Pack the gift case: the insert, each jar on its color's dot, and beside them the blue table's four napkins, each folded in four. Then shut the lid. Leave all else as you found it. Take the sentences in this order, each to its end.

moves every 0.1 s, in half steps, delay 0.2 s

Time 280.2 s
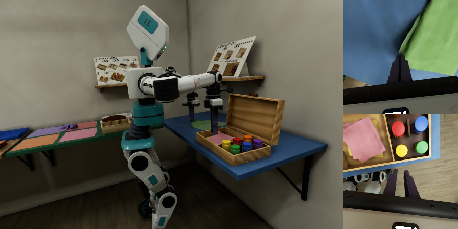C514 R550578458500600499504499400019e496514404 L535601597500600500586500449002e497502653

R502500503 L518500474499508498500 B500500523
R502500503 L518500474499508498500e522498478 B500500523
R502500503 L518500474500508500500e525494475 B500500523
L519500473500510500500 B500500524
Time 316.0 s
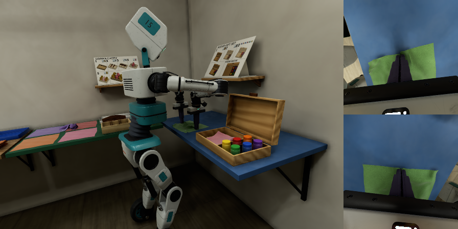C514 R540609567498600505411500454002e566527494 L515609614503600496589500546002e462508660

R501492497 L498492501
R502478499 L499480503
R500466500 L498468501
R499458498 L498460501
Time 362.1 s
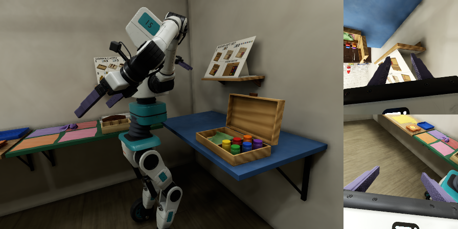C514 R436526393421555528533500594126e508457440 L545498670572556459549500587060e435490665

R518532524516500496500
R530554541528502493500e492514482
R542570559541504491500e484520472
R555578577551502489500e482526469
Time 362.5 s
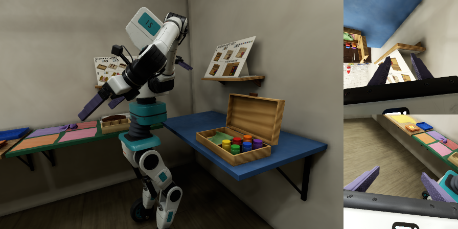C514 R438530396422554531533494594126e508458439 L545498670572556459549500587060e435490665

R567576595562500488500e483532466
R580564609571496488500e483540461
R586548617578492488500e484546459
R592532618580490483500e478546462
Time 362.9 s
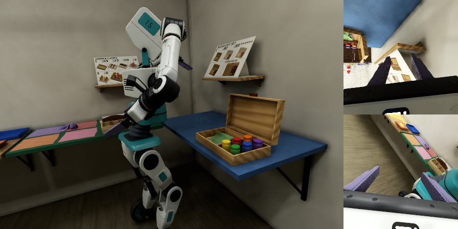C514 R449546412426544551532457584126e505464432 L545498670572556459549500587060e435490665

R604528623569498468500e466538469
R619526637558512452500e448524477
R634512645554518437500e441522480
R644492642560510427500e444532479
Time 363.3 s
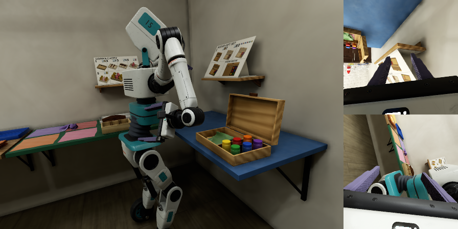C514 R470554438427522564517415549126e500473424 L545498670572556459549500587060e435490665

R637466637564494418500e457546476
R607448621561478417500e473550476
R559460584546456426500e495556475
R521500534520434434500e524558477
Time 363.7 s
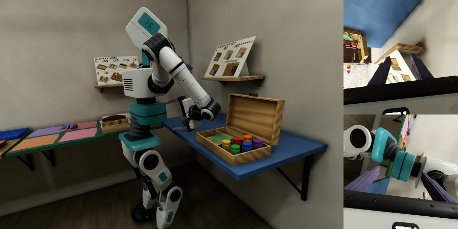C514 R499553469440523576470405505126e490480419 L545498670572556459549500587060e435490665

R520534495499424434500e543556483
R541544479490426430500e551552489
R564540480488432426500e552546494
R582528486488442426500e550540499
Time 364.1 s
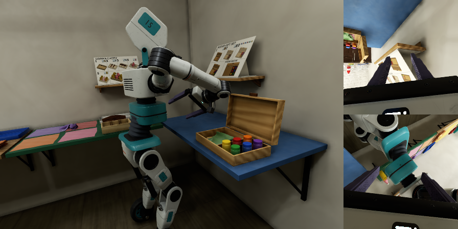C514 R507551479426546549435434463126e495493415 L545498670572556459549500587060e435490665

R596514494489452431500
R599500501491462434500
R595488506492468438500
R586480509494474444500
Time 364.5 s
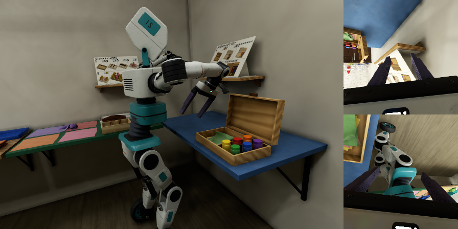C514 R524557476448585513431467436126e506502414 L545498670572556459549500587060e435490665

R573474512495482455500
R559474511497488465500
R542478509499492473500
R525486507500494484500
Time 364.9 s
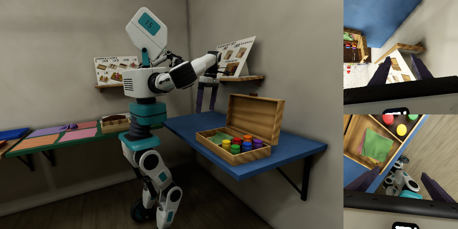C514 R543553478487599501436492423126e513505416 L545498670572556459549500587060e435490665

hold
R503500501499500498500
hold
hold
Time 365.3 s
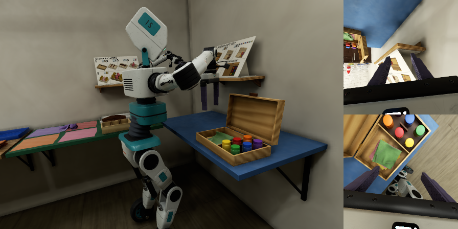C514 R550550479500600500440500420126e515506416 L545498670572556459549500587060e435490665

L495506496502504503500
L490512490506506506500
L482518485509510508500
L473522481512516509500
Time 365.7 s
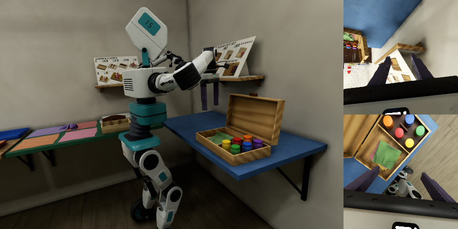C514 R550550479500600500439500420126e516506416 L544498670571557459550500586060e436490665

L467528475514520513500
L464534472518522515500
L461536471519524517500
L461534471519524517500
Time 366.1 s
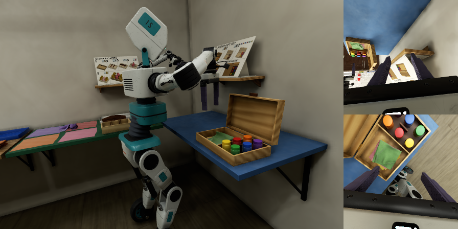C514 R550550479500600500439500420126e516506416 L539503666562565457559496580060e435489664

L461534471519524517500
L458534471519524517500
L458534471517524518500
L460536474517522518500e503488496
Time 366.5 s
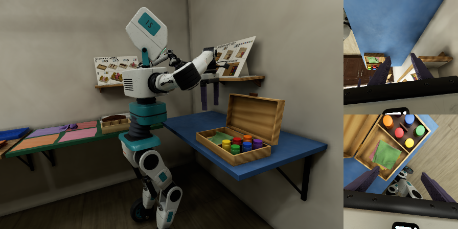C514 R550550479500600500439500420126e516506416 L531511659546578458573494568060e435488664

Re500506500 L462534473519524517500e502486495
L462532473519524517500
L464532472520524519500
L467530475519524517500
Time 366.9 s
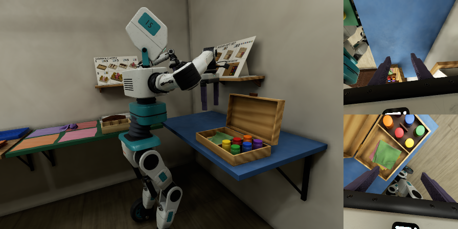C514 R550550479500600500439500420126e516506416 L522518653528589463585495553060e435486663

L472528475518526511500
L476528474518528504503
L479526475517528502500
L481524474516528500504
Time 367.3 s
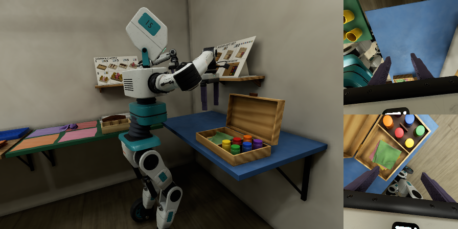C514 R550550479500600500439500420126e516507416 L515525647511596473593499536060e436485663

L485524474516530500500
L487524473516530500500
L488524475519528501500e503490496
L486524476519528501503e503490496
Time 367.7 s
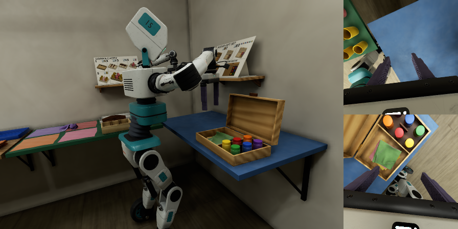C514 R550550479500600500439500420126e516507416 L511531642507598484599496514064e435485663

L488522475516530500500e503494498
L488522475516530500500e505496497
R500500500 L488522475516528500500e507494496
L488522475516528500500
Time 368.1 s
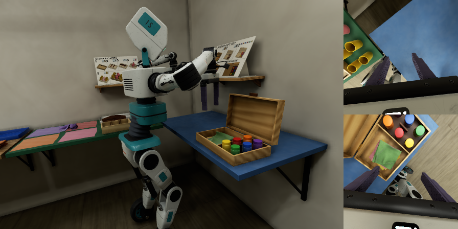C514 R550550479500600500439500420126e516506416 L508536636504600497600496491067e435483662

L490520478514524501500
L492516482512520500503
L495512487509516500500
L494508490507512501500
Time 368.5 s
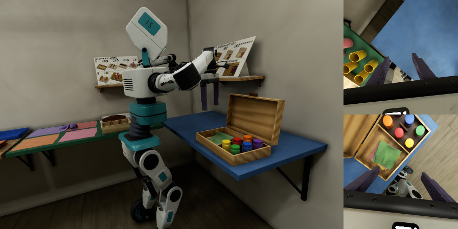C514 R550550479500600500439500420126e516506416 L505541631504600508596498471067e437482661

L497504495
hold
hold
hold
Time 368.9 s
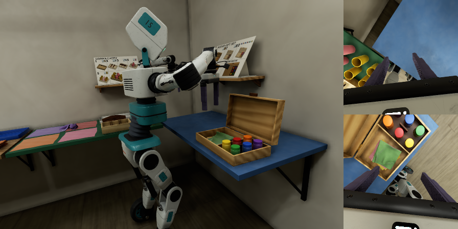C514 R550550479500600500439500420126e516506416 L504543629505599514592500462070e438482661

hold
B497500499
B490500498
B479500497
B468500495
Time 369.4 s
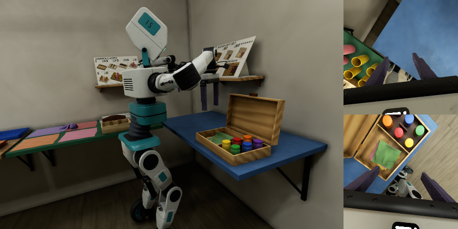C514 R549550478500600500439500421126e515506416 L504543628505599513592500462070e438482661

B458500492
B450501491
B443501490
B438500489
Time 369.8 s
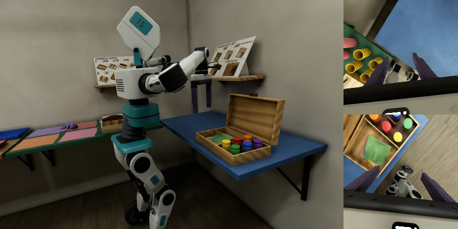C514 R535550469500600500438500422126e503506408 L493543619505599513592500460070e429482654

B435500489
B434501489
B435501488
B437501488
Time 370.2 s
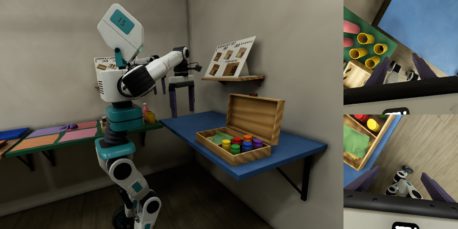C514 R509550451500600500435500424126e476506393 L472542603506599513590500457070e410482641

B442501490
B448500491
B456500492
B465500494
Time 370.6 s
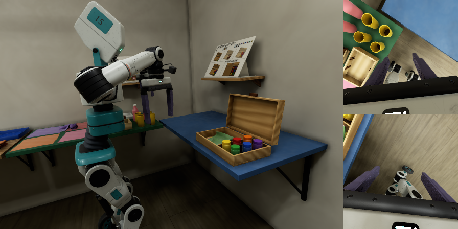C514 R483550436500600500433500426126e447506378 L451542589506599513589500454070e390482628

B475500496
B486500497
B495500500
B500500506
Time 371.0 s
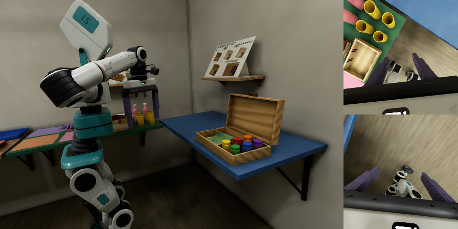C514 R469550428500600500431500427126e430506369 L439542581507599513588500453070e378482621

B502500514
B502500522
B502500530
B502500538
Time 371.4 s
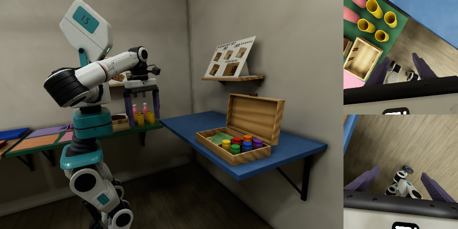C514 R471550431500600500433500425126e431506370 L437543583506599513589500455070e375482621

R501500502 L498500501 B503500545
B504501552
B504501558
B505500564
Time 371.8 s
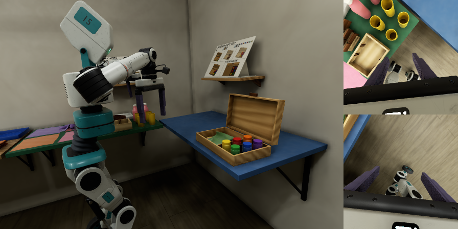C514 R479550444500600500443500418126e446506378 L427543591505599513594500467070e362482621

B505500569
L500500500 B506500573
B506500576
B506501578
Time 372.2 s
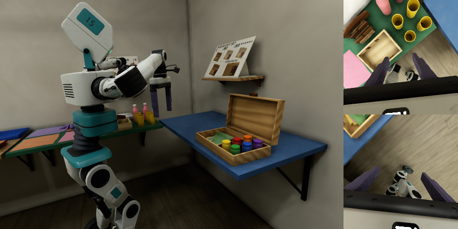C514 R489550467500600500461500408126e468506395 L408542601502599514599500486070e339482617

R501500502 B506501580
B506501582
B506500582
B506500581
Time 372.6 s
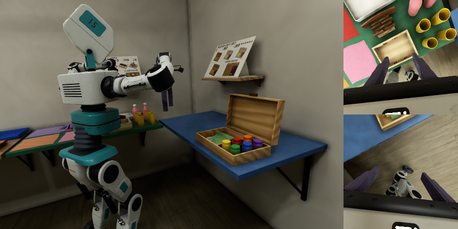C514 R494550498500600500484500401126e491506422 L383543608498599514599500510070e313482607

B506500580
B506501578
B506501574
B506500570
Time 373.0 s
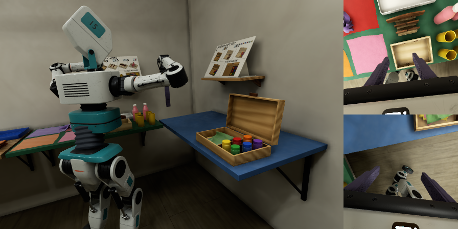C514 R491550529500600500509500400126e507506456 L357543608495599513594500534070e288482590

B505500565
R501500497 B505500560
B504500554
B504500548
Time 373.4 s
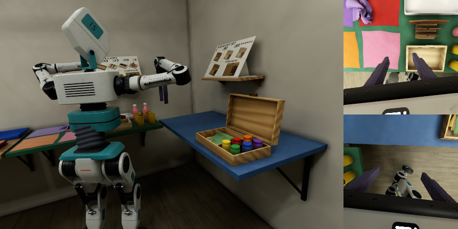C514 R483550554500600500529499404126e514506487 L335543604492599512585500553070e271482571

B503500541
B502500533
B502500525
L503500501 B502500517
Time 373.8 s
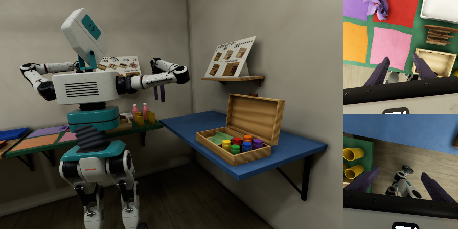C514 R475550569500600500542500409126e515506509 L321543598491599511576500565070e262482556

R502500499 B501500509
hold
hold
hold
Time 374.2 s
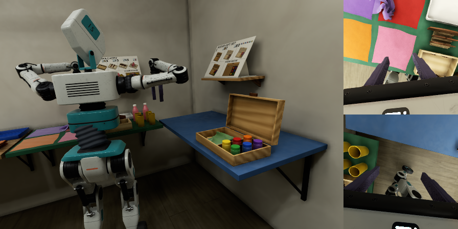C514 R472550574500600500546500411126e514506517 L317543596490599510573500568070e260482550

hold
L489506509
L477512515500498500500
L464518525501496502500
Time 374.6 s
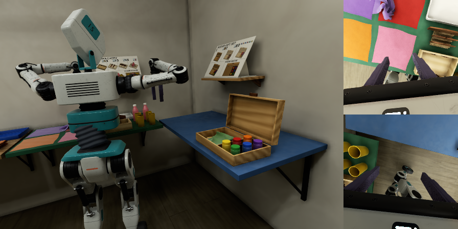C514 R472550574500600500546500411126e514506516 L317543596490599510574500568070e260482550

L452524534501494502503
L437530542503494501500
L426536548504494503505
L423538550502492503500
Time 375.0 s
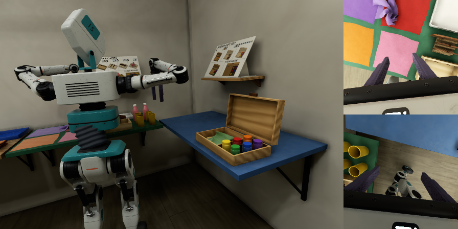C514 R472550574500600500546500411126e514506516 L308547602489599510571501570070e257485549

L422538553502492503500e491518496
L423536555504492503500
L424536552504492503503
L424536552504492503500
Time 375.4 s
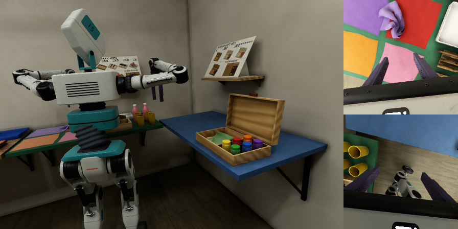C514 R472550574500600500546500411126e514506516 L291556614487599511567501574075e254491547

L424536552504494503500
L434532546504494503500
L445526538504494503500
L461518529
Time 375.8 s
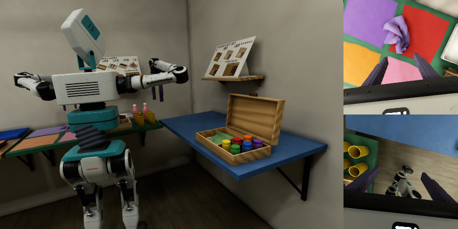C514 R472550574500600500546500411126e514506516 L274564625485598511563500578078e253496548

L472514520502498503500
L485506511
L496502505
hold
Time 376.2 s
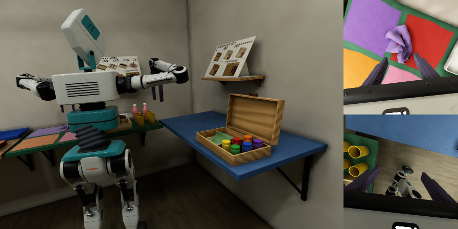C514 R472550574500600500546500411126e514506516 L266567630483598512561500579078e254498551

hold
L503508501499500498500
L503516501499500498491
L505528502499502498500
L506536503499502498480
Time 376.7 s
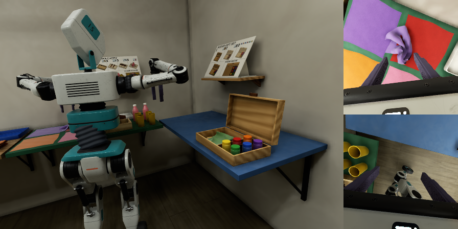C514 R472550574500600500546500411126e514506516 L266568631484598512561500579078e254499551

L506546503498502497500
L509554504498504497486e505516513
L509558504498504497500e506512510
L509556504498504497489e505520513
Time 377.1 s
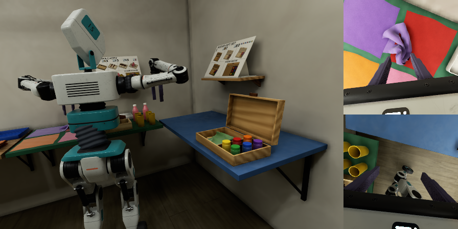C514 R472550574500600500546500411126e514506516 L268576631485598511562500579058e254502552

L508556502498504497500e505522513
L506558503498502497500
L501558506
L498556505499502498500
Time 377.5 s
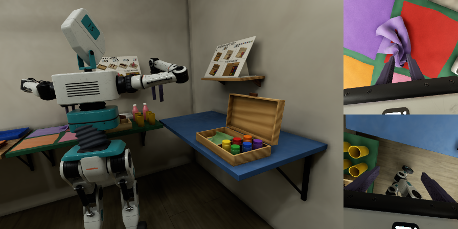C514 R472550574500600500546500411126e514506516 L270588632488599510564500577036e256505555

L497548504
L497540504
L495530503
L497520502
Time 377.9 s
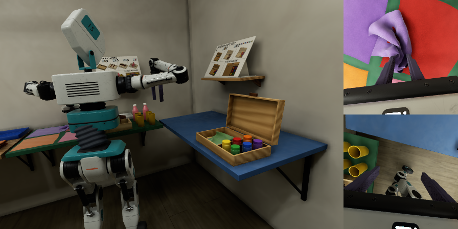C514 R472550574500600500546500411126e514506516 L270601633490599508565500576036e257511558

L498510501
hold
hold
L500500500500500500490
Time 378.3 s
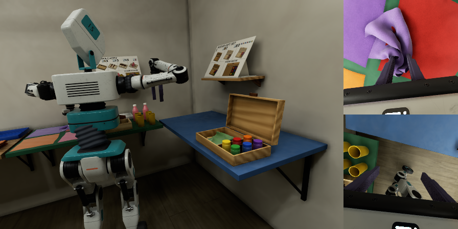C514 R472550574500600500546500411126e514506516 L269605633490599509565500576036e258513559

L500500500500500500490
L500500500500500500490
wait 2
L500500500500500500504
L500500500500500500497
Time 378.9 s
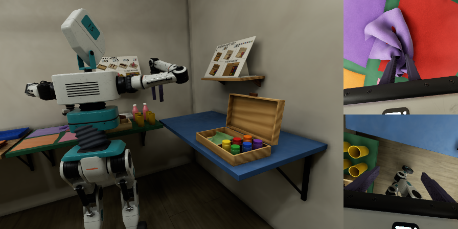C514 R472550574500600500546500411126e514506516 L269605633490599509565500576026e258513559

hold
hold
hold
hold
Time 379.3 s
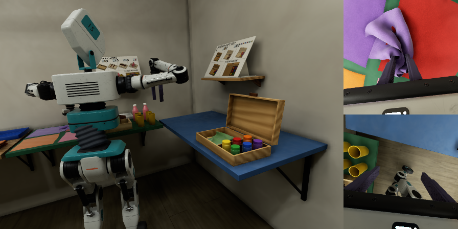C514 R472550574500600500546500411126e514506516 L269605633490599509565500576028e258513559

hold
L501500502500500500493
hold
L502500499
hold
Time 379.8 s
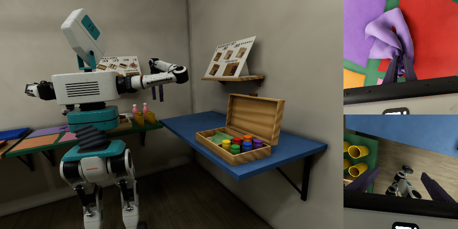C514 R472550574500600500546500411126e514506516 L269605634490599509565500576016e258513559

hold
hold
L500500500500500500494
hold
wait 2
